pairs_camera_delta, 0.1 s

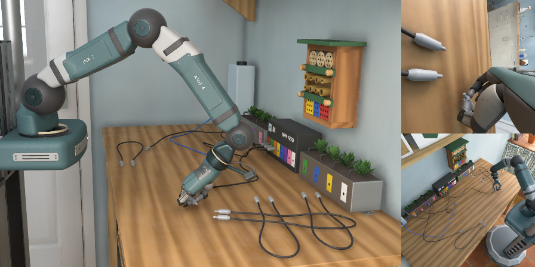R -23 189 1294, -17 69 71, -84 27 -47, 2, tips 18 34 106, 18 58 107, 6 44 68. Base. Camera 479, 2 -97 -22

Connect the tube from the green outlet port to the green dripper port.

position x=+2 y=-10 z=-2 rotation rx=+5.5 ry=-6.9 rz=-12.5 grip=-2 thumb thumb_x=+0 thumb_y=+4 thumb_z=-1 index index_x=+1 index_y=-5 index_z=-2 middle middle_x=+0 middle_y=+0 middle_z=-2 | base forward=+0 left=+0 turn_left=+0.0
